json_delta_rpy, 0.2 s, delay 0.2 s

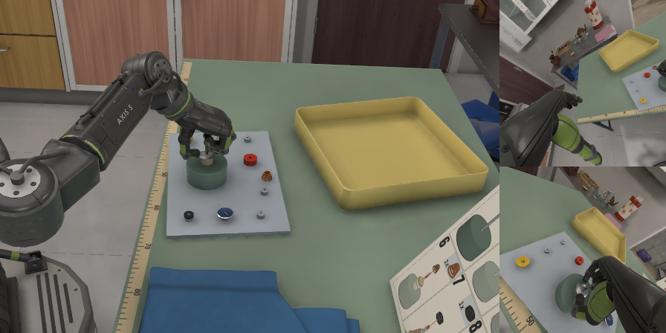R 506 -273 58, 0 1 -100, 100 1 0, 14, tips 18 25 107, 18 66 108, 6 44 65, -10 41 61, -21 40 56. L 426 36 320, 0 0 -100, -100 0 0, 96, tips 15 12 123, 21 -106 124, 4 -106 125, -13 -107 122, -28 -104 102. Base. Camera 241 -1106 674, 31 75 -59, 93 -36 4

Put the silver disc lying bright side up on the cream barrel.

{"right": {"position": {"x": -0.6, "y": -0.1, "z": 5.9}, "grip": 0.26, "thumb": {"thumb_x": 1.0, "thumb_y": 2.1, "thumb_z": -0.7}, "middle": {"middle_x": -0.1, "middle_y": -0.2, "middle_z": 3.3}, "ring": {"ring_x": 0.0, "ring_y": 0.0, "ring_z": 1.0}, "little": {"little_x": -0.1, "little_y": 0.0, "little_z": 0.9}}}
